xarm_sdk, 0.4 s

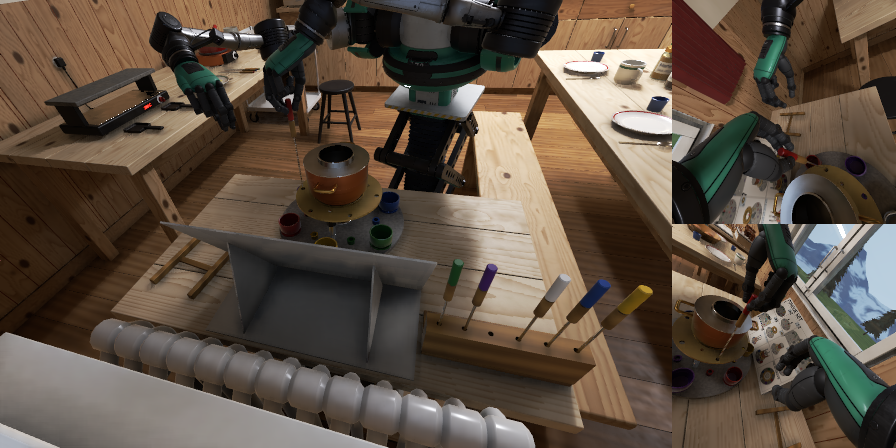R 657 -229 994, 6 24 -97, 26 93 25, 22, tips 15 28 124, 23 65 126, 6 65 125, -10 41 66, -22 39 59. L 569 -106 1023, 2 -1 -100, -76 64 -2, 6, tips 16 -36 124, 24 -57 126, 6 -57 126, -10 -41 63, -21 -40 57. Base. Camera 1034 368 1261, -58 -47 -67, -58 81 -7
right.set_servo_cartesian([656.6, -228.9, 994.0, 165.4, -0.4, 164.7])
right.set_gripper_position(193)
right.move_thumb(14.8, 28.3, 124.2)
right.move_index(23.2, 65.2, 125.7)
right.move_middle(6.3, 65.0, 124.8)
right.move_ring(-9.9, 40.7, 65.5)
right.move_little(-21.6, 39.0, 59.0)
left.set_servo_cartesian([568.7, -106.4, 1022.7, -178.9, 0.1, -130.1])
left.set_gripper_position(52)
left.move_thumb(15.8, -35.9, 124.5)
left.move_index(24.1, -56.8, 125.5)
left.move_middle(6.1, -56.9, 125.7)
left.move_ring(-9.7, -40.8, 62.7)
left.move_little(-21.2, -40.0, 56.5)
base.move(0.0, 0.0, 0.0)

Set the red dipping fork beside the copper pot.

right.set_servo_cartesian([656.6, -228.7, 994.0, 165.4, -0.4, 164.7])
right.move_thumb(14.7, 28.8, 124.6)
right.move_middle(6.3, 65.2, 124.9)
right.move_ring(-9.9, 40.7, 65.6)
right.move_little(-20.8, 38.6, 59.9)
left.set_servo_cartesian([568.5, -105.2, 986.5, -178.9, 0.1, -130.1])
left.set_gripper_position(0)
left.move_thumb(14.8, -38.9, 123.5)
left.move_index(23.6, -55.1, 124.9)
left.move_middle(6.0, -54.7, 125.0)
left.move_ring(-9.8, -41.0, 62.6)
left.move_little(-20.7, -39.9, 56.9)
